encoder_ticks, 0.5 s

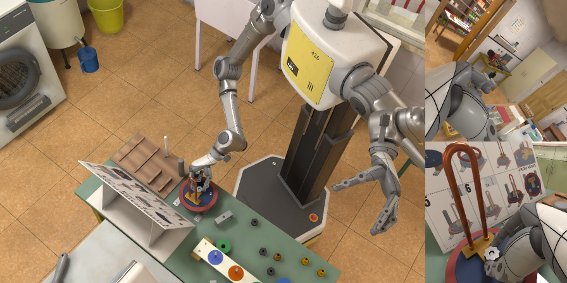R joints 18 20 -70 91 -27 -61 133, 532 19 870, 31 52 -80, 86 -51 0, 9, tips 16 32 133, 21 67 135, 6 47 76, -11 44 68. L joints -13 78 69 144 -133 106 -44, 398 520 1517, 97 9 -22, 10 -99 5, 104, tips 9 10 133, 25 -112 135, 6 -113 135, -11 -113 131. Torso joints 931. Base. Camera 890 697 2363, -29 -47 -83, -87 48 3
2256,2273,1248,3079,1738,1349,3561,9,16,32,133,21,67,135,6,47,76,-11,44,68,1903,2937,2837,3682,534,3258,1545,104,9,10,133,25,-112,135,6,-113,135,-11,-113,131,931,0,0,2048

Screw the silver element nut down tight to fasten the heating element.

2215,2127,1299,2989,1651,1132,3686,0,18,61,123,22,39,123,7,47,71,-11,45,62,1903,2938,2837,3682,534,3258,1546,104,9,10,133,25,-112,135,6,-113,135,-11,-113,131,931,0,0,2048
